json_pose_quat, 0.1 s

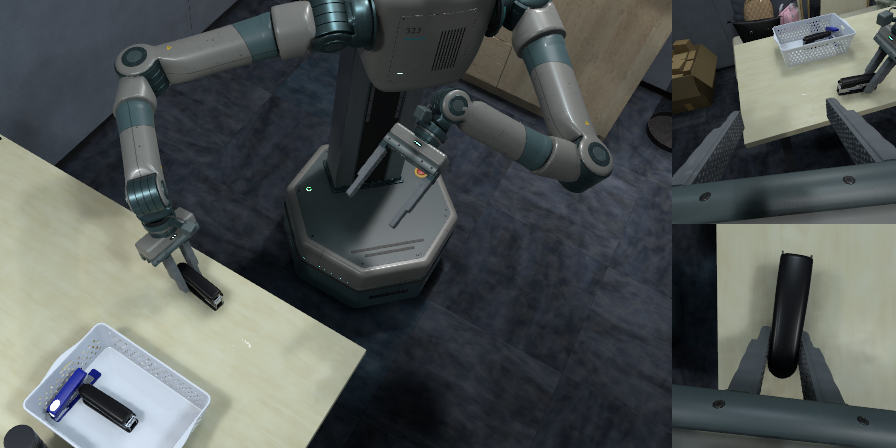R 470 -632 17, 27 21 -94, 60 -80 0, 32. L 512 -249 264, 51 -72 -47, -82 -57 0, 100. Camera 1252 -619 1409, -52 21 -83, 24 97 9
{"right": {"position": [0.470, -0.632, 0.017], "rotation": [0.057, -0.934, -0.311, -0.165], "gripper": 0.032}, "left": {"position": [0.512, -0.249, 0.264], "rotation": [0.236, 0.761, -0.396, 0.456], "gripper": 0.100}}

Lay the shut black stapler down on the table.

{"right": {"position": [0.470, -0.631, 0.017], "rotation": [0.057, -0.934, -0.311, -0.166], "gripper": 0.072}}
